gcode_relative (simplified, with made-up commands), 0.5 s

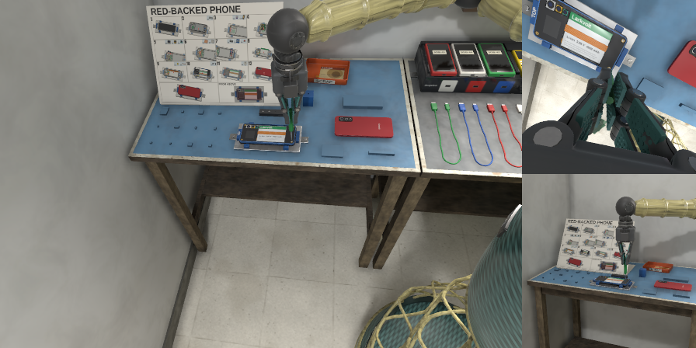R 709 -55 959, 0 0 -100, -70 -71 0, 6. Base. Camera 271 425 1585, 46 -37 -81, -72 -69 -9

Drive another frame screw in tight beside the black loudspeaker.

G91 G1 X0.1 Y-0.3 Z12.1 A0.0 B-0.1 C-14.3 S0.0
